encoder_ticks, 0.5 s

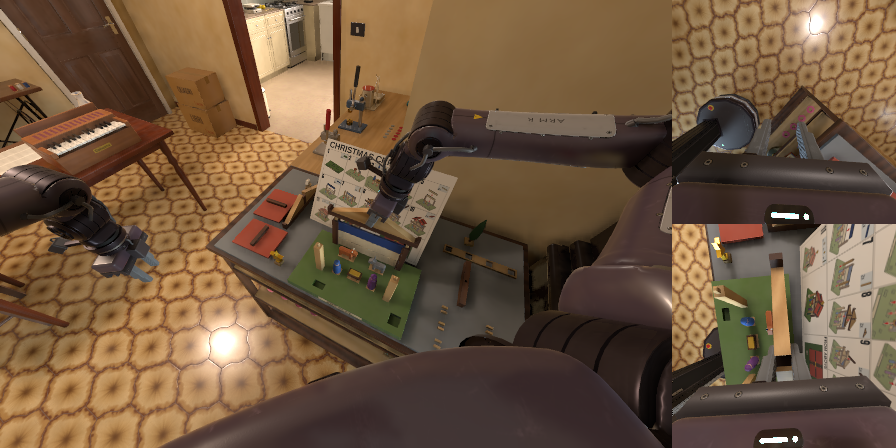R joints 119 62 -122 116 -64 8 98, 477 -237 214, 19 18 -97, 71 -71 0, 18. L joints 106 49 -124 79 -70 14 20, 544 359 143, 0 0 -100, 99 -17 0, 36. Torso joints 830. Base. Head -18 50. Camera 130 -23 676, 60 -19 -77, -30 -95 0
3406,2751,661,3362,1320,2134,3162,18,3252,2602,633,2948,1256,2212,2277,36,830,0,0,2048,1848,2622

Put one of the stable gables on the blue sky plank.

3387,2755,657,3359,1339,2123,3149,0,3252,2602,633,2948,1256,2212,2277,36,830,0,0,2048,1848,2622
